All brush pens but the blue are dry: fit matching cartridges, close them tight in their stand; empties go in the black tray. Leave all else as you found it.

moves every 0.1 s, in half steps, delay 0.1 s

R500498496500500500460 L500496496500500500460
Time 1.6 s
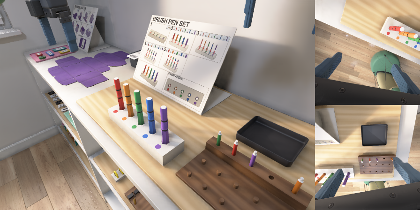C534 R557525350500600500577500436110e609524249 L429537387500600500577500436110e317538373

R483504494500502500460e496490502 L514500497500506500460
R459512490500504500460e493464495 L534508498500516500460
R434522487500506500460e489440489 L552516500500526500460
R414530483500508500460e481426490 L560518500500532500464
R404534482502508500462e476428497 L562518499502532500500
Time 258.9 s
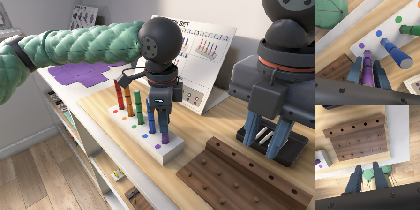C534 R534556303500600500564500423025e611492204 L497580345500600501502499600026e386543399

L500496498500392500500
L500496498500392500500e498488500
L500498496500390500500
L500498498500388500500e500490500
L500498498500390500500
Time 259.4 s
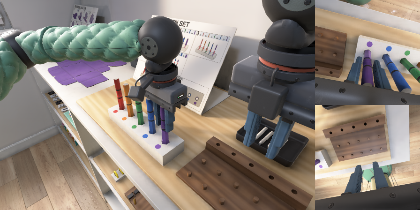C534 R534556303500600500564500423025e611492204 L498580345500600500420500560026e385539399

L500496498500394500500e504486498
L500496496500390500500
L500496496502392500500
L500498498502390500500e502488500
L500498498500390500500
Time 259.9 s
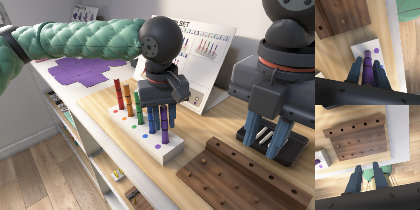C534 R534556303500600500564500423025e611492204 L498580345500600500412500453026e385535398

L498496498500388500500
L500496498500390500500e502486498
L500498498500390498500
L500498498500390500500
L500496498500392500500e506484497
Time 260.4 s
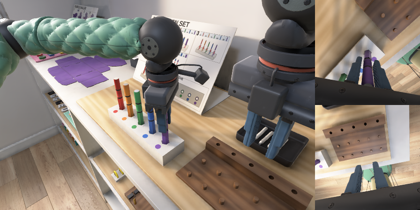C534 R534556303500600500564500423025e611492203 L498580345500600500498500400026e384531398

L500498498500392500500
L498496496500390500500
L498498498500392500500e502488498
L500498498500392500500
L500496498500390500500
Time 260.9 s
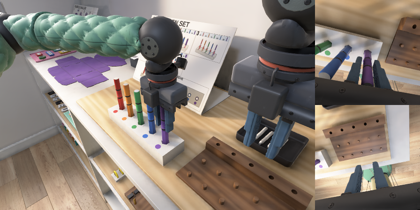C534 R534556303500600500564500423025e611492204 L498580345500600500585500447026e383526397

L500498498500390500500e502486498
L500498498502398500500
L500496498502436500500
hold
hold
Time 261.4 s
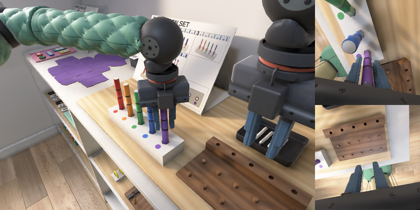C534 R534556302500600500564500423025e611492204 L498580345500600500599500515026e383522396

L500496498500500498487
hold
hold
hold
L500498498500508500500
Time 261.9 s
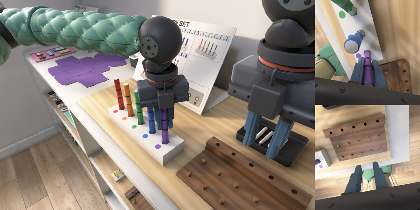C534 R534556303500600500564500423025e611492204 L498580345500600500599500515017e382522396

L500498498500548500494e510508501
L500498498500588500500
L500498496500606500500
L500498498500610500500e509522505
L500498498500608500500
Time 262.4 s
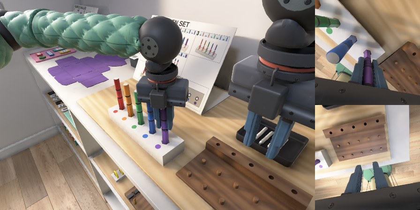C534 R534556303500600500564500423025e611492204 L498580345500600500587500451017e383526397

L500498498500610500500
L500498498502610500500e507522505
L500498498502608500500
L500498498500610500500e508518503
L500498498500608500500
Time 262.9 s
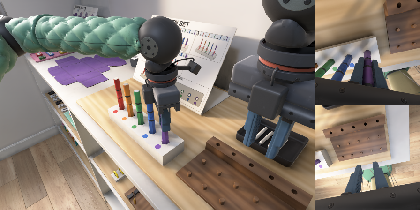C534 R534556303500600500564500423025e611492204 L498580345500600500501500400017e383531398

L500498498502608500500
L498498498502608500500e508518503
L500498498500612500500
L500498498500610500500
L500498498502610500500e508520503
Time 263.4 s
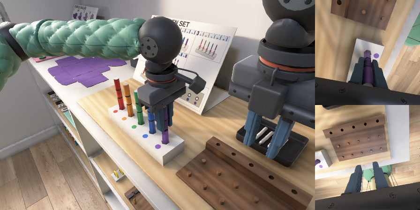C534 R534556303500600500564500423025e611492204 L498580345500600500409500458017e384536398

L500498498502608500500
L500498498500610500500e504518504
L500498498500608500500
L500498498500608500500e504518504
L500498498500608500500
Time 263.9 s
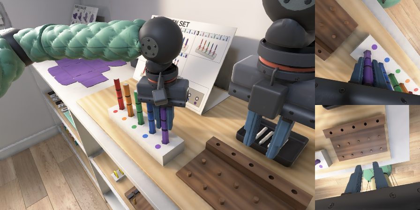C534 R534556303500600500564500423025e611492204 L498580345500600500418500558017e385539399

L500498498500608500500e508516501
L500498498500608498500
L500498498500608498500
L500498498500602500515e504518504
L500498498502564500509
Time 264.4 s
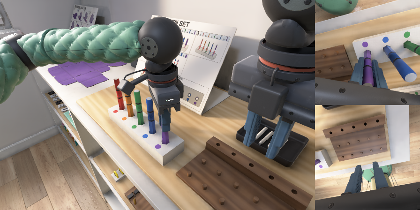C534 R534556303500600500564500423025e611492204 L498580345500600500497500600017e386543399

L500498498502522500500
L500498498500504500500
hold
hold
L498496498500452498500
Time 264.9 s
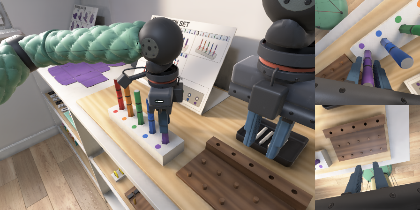C534 R534556303500600500564500423025e611492204 L498581345500600500516500599026e386543399

L500496498500406498500e502492498
L500498498500392500500
L500498498500392500500
L500498498500390500500e500490500
L500496496500390500500
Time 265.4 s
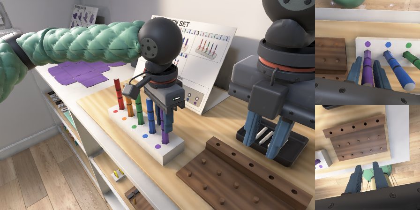C534 R534556303500600500564500423025e611492204 L498581345500600500435500576026e385540399

L500496496500392500500e500488500
L500498498500390500500
L500496498500390500500e500490500
L500498498500392500500
L498496498500390500500e502486498
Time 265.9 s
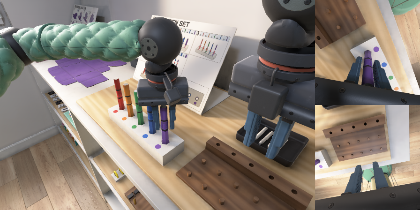C534 R534556303500600500564500423025e611492204 L498580345500600500402500482026e384536399

L498496498500390500500
L500496498500392500500e504486498
L500498498500392500500
L500498498500392500500
L500496498500390500500e504484498
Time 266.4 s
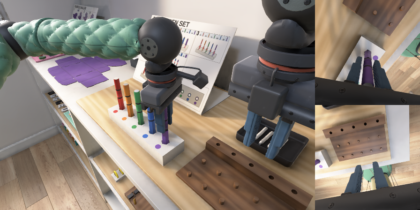C534 R534556303500600500564500423025e611492204 L497581345500600500466500406026e384532398

L500496498500388500500
L500496496500390500500
L500498496500390500500e506486497
L500498498500390500500
L500498498500392500500
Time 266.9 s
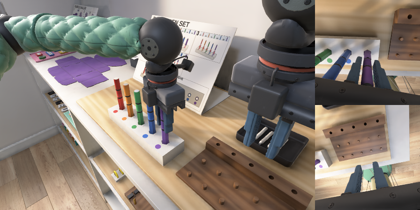C534 R534556303500600500564500423025e611492204 L498581345500600500573500432026e383527397

L500496498500392500500e504486498
L498496498500390500500
L498496498502400498500
L500498498502436498500
L500498498500480500500
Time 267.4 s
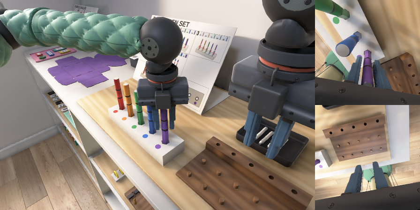C534 R534556303500600500564500423025e611492204 L497580345500600501599500511026e383523396

hold
L500498498500500500487
hold
hold
hold
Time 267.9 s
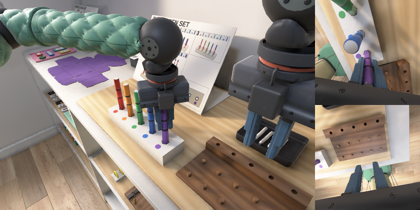C534 R534556303500600500564500423025e611492204 L498581345500600500599500516017e383523396

L500496498500508500494
L500496498500548500500e506506501
L500498498500588500500
L500498498500604500500
L500498498500610500500e507520505
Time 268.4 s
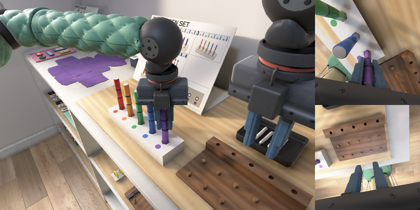C534 R534556303500600500564500423025e611492204 L498581345500600500596500471017e383526397

L500498498500610500500
L500498498500608500500
L500498498500608500500e507522505
L500498498502608500500
L500496498502610500500
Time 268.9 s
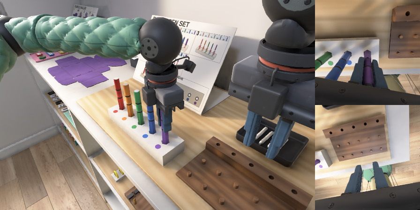C534 R534556303500600500564500423025e611492204 L498581345500600500523500403017e383530398

L500498498500610500500e508518503
L500498498500608500500
L498498498502608500500
L500498498502608500500e508518503
L500498498500610500500
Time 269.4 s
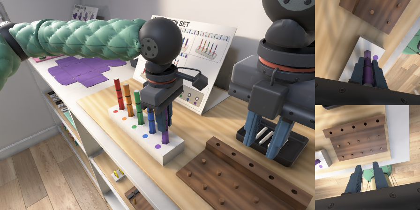C534 R534556303500600500564500423025e611492204 L498581345500600500420500440017e384535398

L500496498500610500500
L500498498502610500500e508520503
L500498498502610500500
L500498498500610500500e508514501
L500498498500608500500
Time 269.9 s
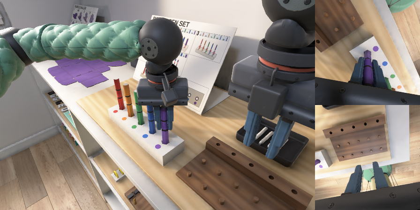C534 R534556303500600500564500423025e611492204 L498581345500600500408500540017e385539399

L500498498500608500500
L500498498500608500500e504518504
L500498498500610498500
L500498498500610498500
L500498498500600500514e508516501
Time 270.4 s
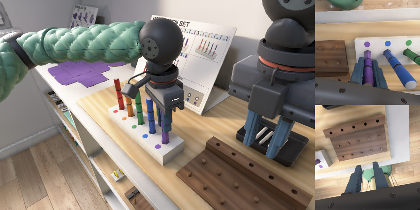C534 R534556303500600500564500423025e611492204 L498581345500600500487500599017e386543399

L500496498500564500509
L500496498500522500500
hold
L500498498500492498500
L500498498502452498500
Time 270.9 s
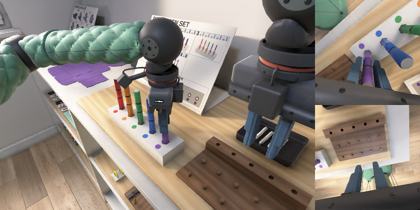C534 R534556303500600500564500423025e611492204 L498581345500600500516500599026e386544399

L498498498502412500500e502492500
L500496496500392500500
L500496498500390500500
L500498498500392500500e500490500
L500498498500390500500
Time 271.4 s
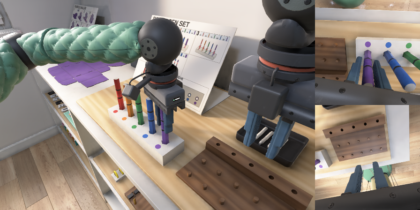C534 R534556303500600500564500423025e611492204 L498581345500600500435500576026e385540399

L500496498500390500500e498488500
L500496498500392500500
L500496496500392500500
L500498496500392500500e500488500
L500498498500388500500
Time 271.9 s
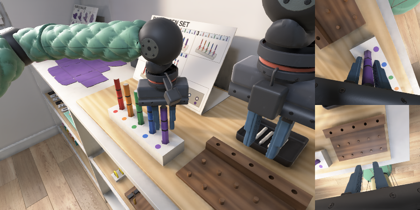C534 R534556303500600500564500423025e611492204 L498581345500600500402500483026e385536399

L498496498502388500500
L498498498500390500500e502490498
L500496498500392500500
L500496498500392500500e504486498
L500498498500390500500
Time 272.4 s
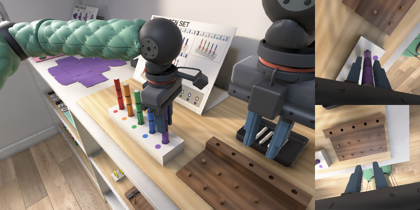C534 R534556303500600500564500423025e611492204 L498581345500600500467500406026e384532398

L500496498500392500500
L500498498500390500500e502484498
L500498498500392500500
L500496498502390500500
L500498496502390500500e504490500
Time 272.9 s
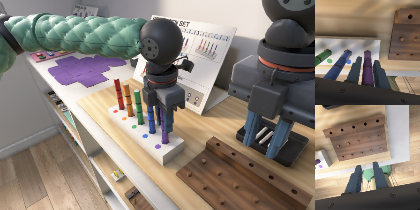C534 R534556303500600500564500423025e611492204 L498581345500600500572501431026e383527397

L500496496500398498500
L500496498500438498500
L498498498500478500500
hold
L500498498500500500487
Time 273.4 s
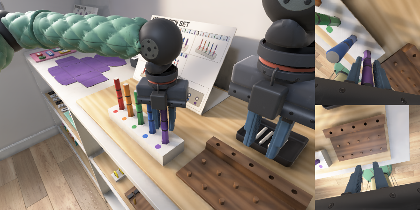C534 R534556303500600500564500423025e611492204 L497581345500600500596500474026e383525397

hold
hold
hold
hold
hold
L500496498500548500495e504504502
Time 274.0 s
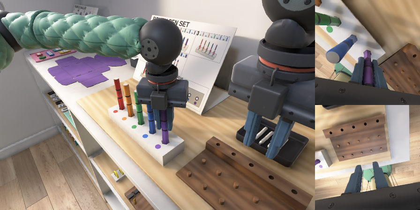C534 R534556303500600500564500423025e611492204 L498581345500600500597500474017e383525397

L500496498500594500500
L500498498500608500500
L500498498500610500500e509524505
L500498498500610500500
L500498498500610500500e508518503
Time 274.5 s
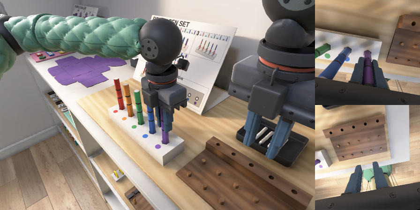C534 R534556303500600500564500423025e611492204 L498581345500600500541500409017e383530397

L500498498502608500500
L500498498502608500500
L500498498500610500500e510520503
L500498498500610500500
L500498498500608500500e508520503
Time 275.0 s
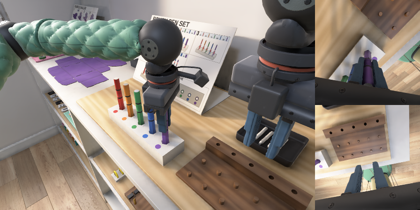C534 R534556303500600500564500423025e611492204 L498581345500600500443500418017e384534398

L500500498500610500500
L500500498502608500500e506518503
L500500498502610500500
L500500498500612500500
L500500498500612500500e504522504
